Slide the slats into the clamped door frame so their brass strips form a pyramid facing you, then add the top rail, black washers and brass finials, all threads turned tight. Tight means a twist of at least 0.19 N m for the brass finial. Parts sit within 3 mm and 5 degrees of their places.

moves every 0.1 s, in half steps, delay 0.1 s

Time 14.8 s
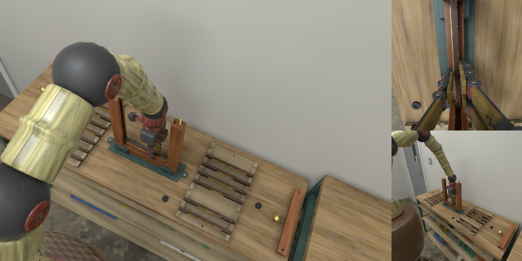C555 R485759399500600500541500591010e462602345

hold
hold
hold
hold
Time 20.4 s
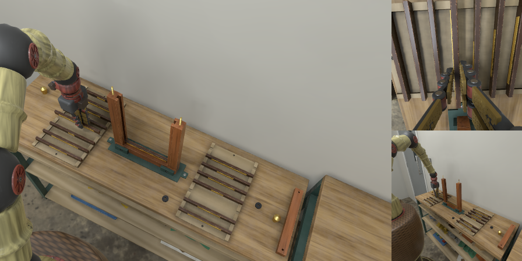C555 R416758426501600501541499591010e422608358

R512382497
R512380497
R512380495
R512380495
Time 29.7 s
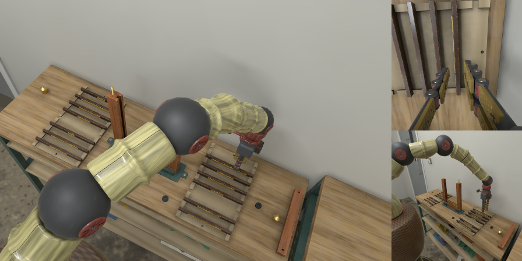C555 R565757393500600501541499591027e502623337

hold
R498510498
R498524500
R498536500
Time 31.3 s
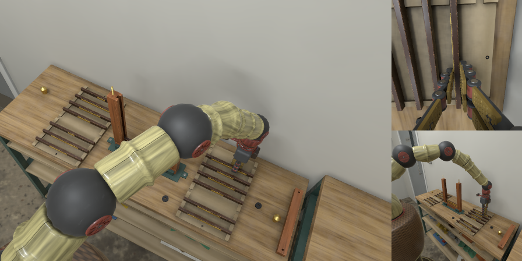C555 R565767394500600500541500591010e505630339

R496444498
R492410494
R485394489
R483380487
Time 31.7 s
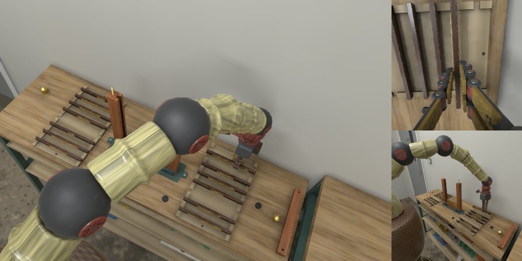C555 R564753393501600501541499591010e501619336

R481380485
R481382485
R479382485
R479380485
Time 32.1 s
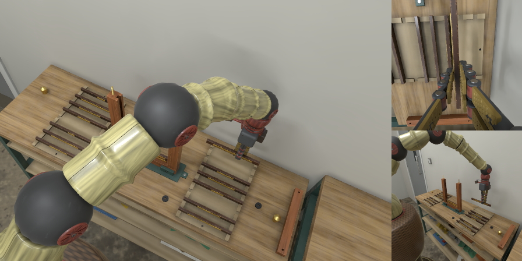C555 R561732390501600501541499591010e495607331

R479378485
R479378485
R477380485
R471382487
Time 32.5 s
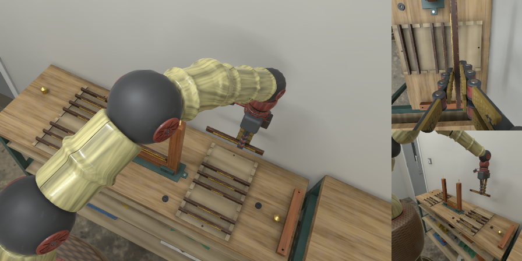C555 R557709387501600501541499591010e487593324

R462384490
R446390495
R432400501
R414416506500500502500
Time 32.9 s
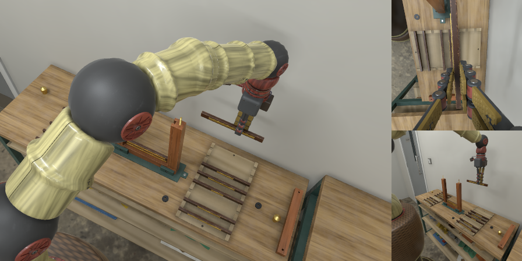C555 R549687386500600501541499591010e478583318

R401432513500500504500
R391452519500500504500
R387468522500500504500
R383484524500500504500
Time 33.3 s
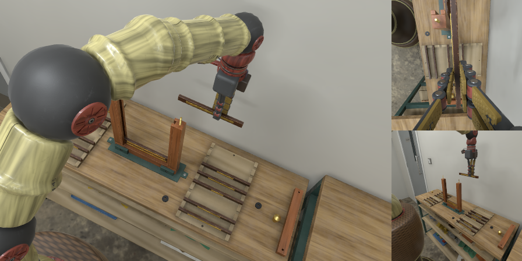C555 R529675389499600501541499591010e465574313

R383492526502500504500
R382496528502500504500
R383498526502500504500
R385502526502500506500
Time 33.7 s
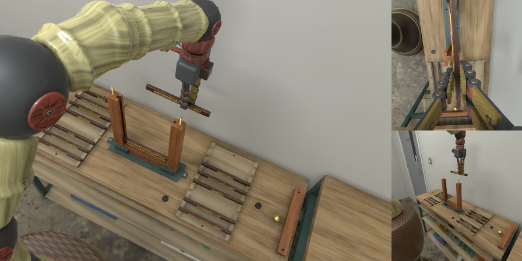C555 R506674394498600502541499591010e454570310

R391510525
R419540518
R452570508
R484574501
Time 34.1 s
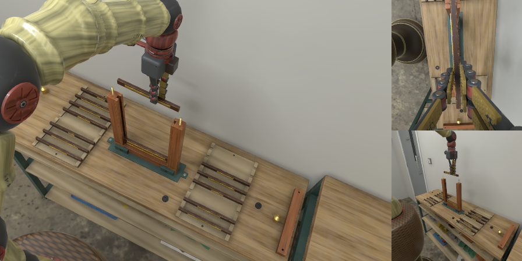C555 R486679399496600502541500591010e447569310

R500554498
R504526496
hold
hold
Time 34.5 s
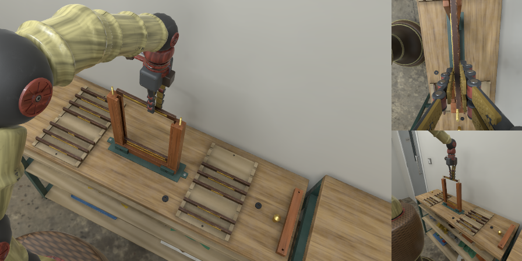C555 R485689399495600502541500591010e448571313

hold
hold
R502498498
R504498496
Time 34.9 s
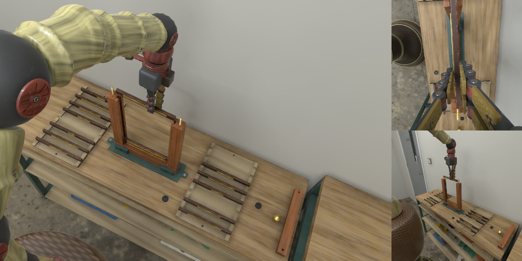C555 R485689399496600502541500591010e448571313

hold
R504496496
R502496496
hold
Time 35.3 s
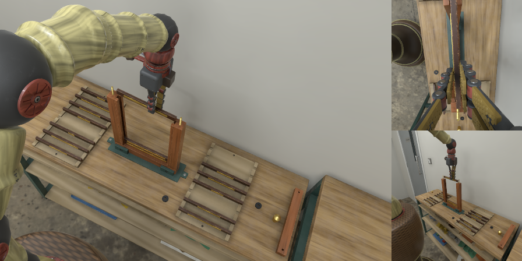C555 R486689399496600502541500591010e448571313

hold
R500498498
R500500500
R500508500
R500512498
R502510496
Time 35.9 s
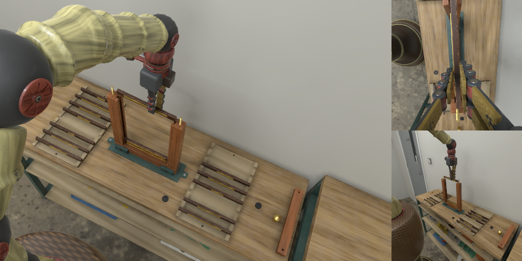C555 R486690399496600502541500591010e449572314

R504504496
R504504496498500498500
R504510498498498494500
R502528498498498494500
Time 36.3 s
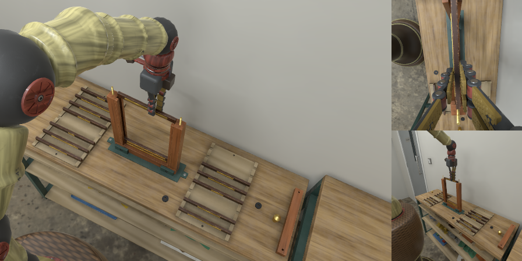C555 R486692399496600501542500591010e449572315

R500554498
R500588498
R502600498
R502602498
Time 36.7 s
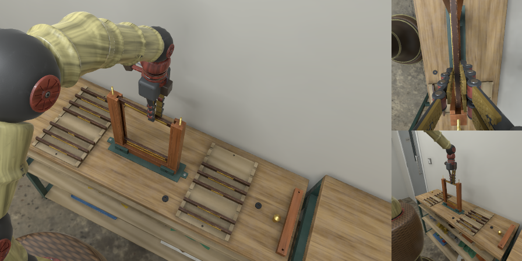C555 R486702399499600500541501591010e450575319

R500604498
R500604498
R500606498
R500604498
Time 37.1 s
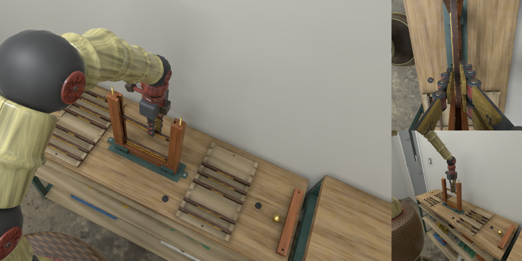C555 R485724399499600500541500591010e454583328

R498600498502500498500
R498582498
R500562496
R500538496
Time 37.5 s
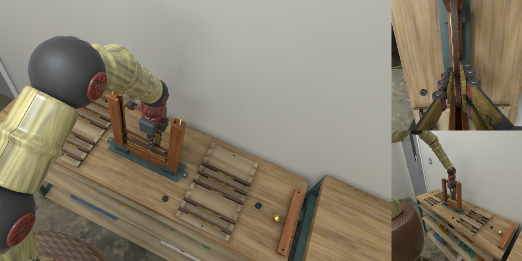C555 R485744399500600501541499591010e458593338

R500520496500500500517
R500508496
hold
hold
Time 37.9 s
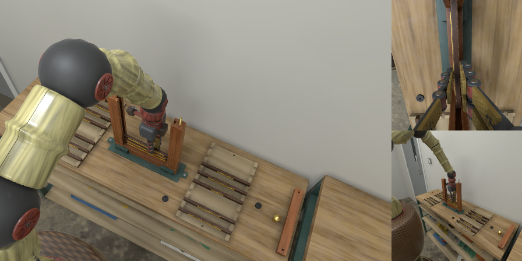C555 R485750399500600501541499591011e459597340

hold
hold
hold
hold
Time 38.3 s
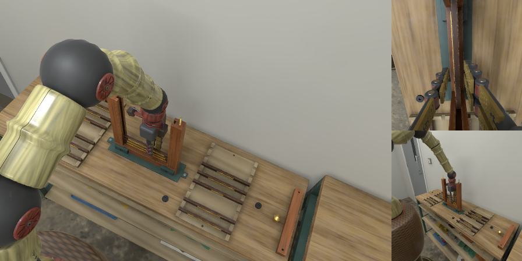C555 R485751399500600501541499591027e460597340

R500498498
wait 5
R500494498
hold
hold
R500498496
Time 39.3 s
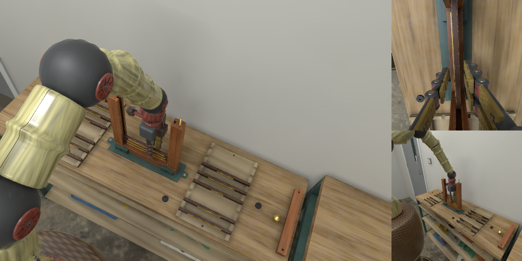C555 R485750399500600501541499591027e460597340

hold
R500494496
R500472498
R496450492
R482444465
R463456432
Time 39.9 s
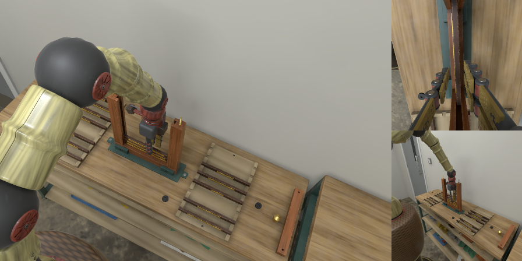C555 R485746398500600501541499591027e458594338

R446476411
R436490411
R419504436
R403508471
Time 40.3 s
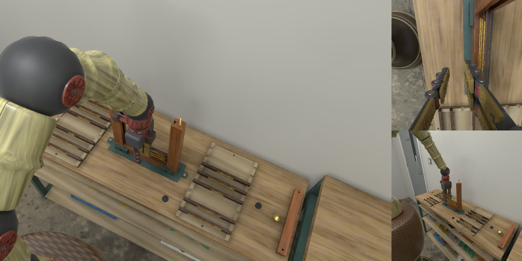C555 R475740383500600501541499591027e452585327

R393512511
R392512537
R394512547
R393510549
